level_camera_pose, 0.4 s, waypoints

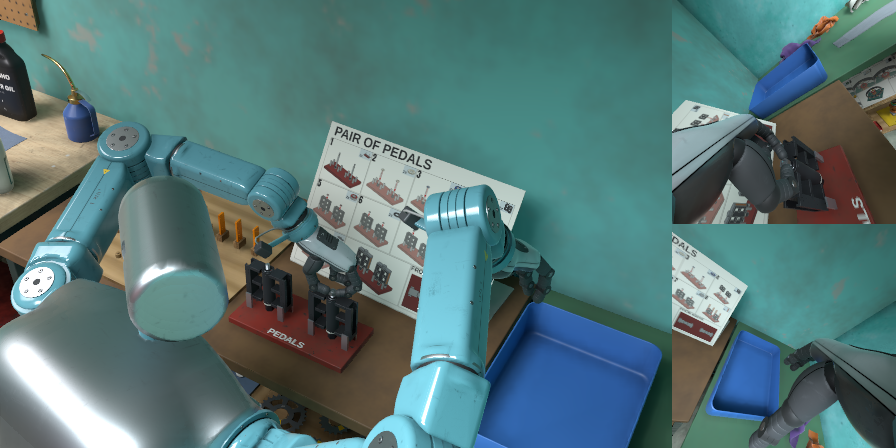R 220 706 756, 0 100 0, 83 0 56, 96, tips 15 -12 123, 21 106 124, 4 106 125. L 6 950 1044, 0 100 0, -99 0 16, 3, tips 17 -34 106, 19 -58 108, 6 -45 63. Base. Camera 1067, 1 60 80, 100 -1 0
R555677439500600500583500556096t500500500i500500500m500500500 L502737511500600500401500516003t500500500i500500500m500500500 B500500500

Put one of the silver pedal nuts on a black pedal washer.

R555676439 L502738511500600500442500581000t501493497i501508495
